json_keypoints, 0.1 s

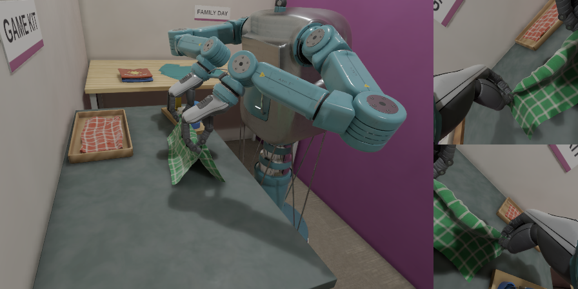R 451 91 102, 0 -2 -100, 100 -4 0, 0, tips 17 45 122, 21 59 125, 4 52 124. L 459 291 102, 1 3 -100, -100 4 -1, 0, tips 18 -43 121, 21 -57 124, 4 -44 124. Base. Camera 637 860 425, -33 -82 -46, -94 34 7
{"right": {"points": [450.6, 93.5, 222.3, 440.6, 91.0, 102.4, 460.5, 90.3, 102.4], "thumb": [17.0, 45.1, 121.8], "index": [21.3, 58.9, 124.7], "middle": [4.2, 51.5, 124.5]}, "left": {"points": [458.2, 286.7, 221.8, 449.2, 290.9, 101.8, 469.2, 290.1, 101.9], "thumb": [18.3, -43.3, 121.4], "index": [20.7, -57.2, 123.5], "middle": [4.3, -44.4, 124.1]}, "base": [0.0, 0.0, 0.000]}

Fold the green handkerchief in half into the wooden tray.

{"right": {"points": [463.9, 73.6, 257.7, 454.0, 71.1, 137.7, 474.3, 70.3, 137.8], "thumb": [16.9, 54.4, 118.0], "index": [20.4, 49.3, 121.6], "middle": [4.4, 46.8, 122.4]}, "left": {"points": [472.0, 266.9, 257.3, 462.9, 271.0, 137.3, 482.9, 270.2, 137.4], "thumb": [17.2, -49.9, 119.0], "index": [20.7, -52.2, 121.5], "middle": [4.7, -40.5, 121.7]}, "base": [0.0, 0.2, 0.000]}
